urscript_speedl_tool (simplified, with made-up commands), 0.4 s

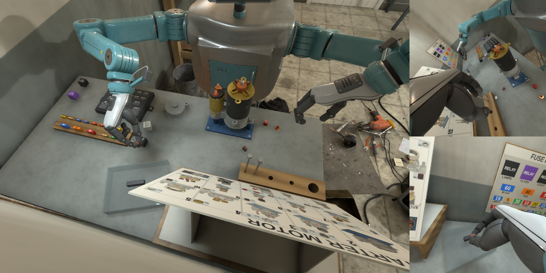R -215 490 286, 35 86 -36, -62 -8 -78, 0, tips 15 38 124, 18 56 125, 6 45 63. L 252 405 297, 0 100 0, 100 0 -2, 36, tips 15 -21 124, 24 -72 125, 6 -72 125. Base. Camera 668, -3 85 52, 100 4 0

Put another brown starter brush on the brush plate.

right: speedl(in_tool([0.162, -0.242, -0.025, 0.49, 0.07, -0.88]), a=5)
right: rq_move(255)
right: set_thumb([0.000, 0.000, 0.000])
right: set_index([0.000, 0.000, 0.000])
right: set_middle([0.000, 0.000, 0.000])
left: speedl(in_tool([0.000, 0.000, 0.000, 0.00, 0.00, 0.00]), a=5)
left: rq_move(158)
left: set_thumb([0.000, 0.000, 0.000])
left: set_index([0.000, 0.000, 0.000])
left: set_middle([0.000, 0.000, 0.000])
set_base([0.000, 0.000, 0.000])
